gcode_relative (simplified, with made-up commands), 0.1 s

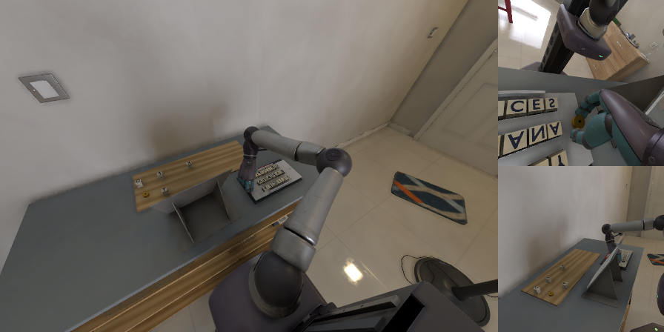R 434 -152 791, 0 0 -100, -76 65 0, 29, tips 15 24 125, 23 68 126, 6 68 126, -10 40 66, -22 39 59. Base. Head -31 44. Camera 12 110 1410, 61 -36 -70, -51 -86 0

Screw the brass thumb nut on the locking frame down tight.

G91 G1 X0.0 Y0.0 Z0.0 A0.0 B0.0 C0.0 S19.0
M100 (thumb) 0.0 2.0 -0.1
M100 (index) 0.0 -2.1 0.0
M100 (middle) 0.0 -2.0 0.0
